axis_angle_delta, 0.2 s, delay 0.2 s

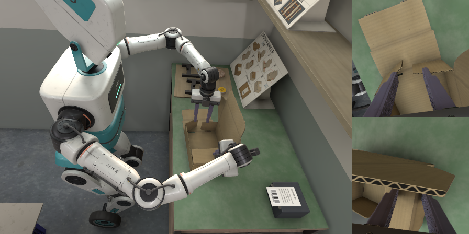R 569 -138 83, -7 44 -89, 15 -88 -45, 47. L 508 91 82, 1 -7 -100, 100 -3 1, 49. Base. Camera 372 -629 897, 1 66 -75, 100 6 6

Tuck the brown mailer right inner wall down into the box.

right position: -0.1 0.4 -0.8; rotation: -0.99 -0.14 -0.04 14.6; gripper: 4.3
left position: 0.0 0.1 -1.2; rotation: 0.23 0.83 0.52 0.8; gripper: 5.1
base: 0.0 0.0 0.0
